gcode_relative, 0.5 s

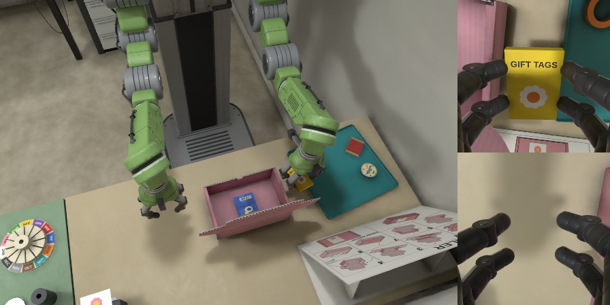R 557 -246 920, 0 0 -100, 1 100 0, 40, tips 19 -28 147, 18 28 147, -18 28 147, -18 -27 146. L 571 147 891, -1 1 -100, -16 99 1, 45, tips 18 30 146, 18 -31 146, -18 -30 146, -18 30 146. Base. Camera 924 -188 1826, -46 15 -88, 30 95 1

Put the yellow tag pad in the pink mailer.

T1 G91 G1 X-0.1 Y-0.3 Z0.0 A0.0 B0.0 C0.0 S39.7
T2 G91 G1 X10.8 Y-125.5 Z-1.5 A0.2 B-0.2 C-7.2 S30.0
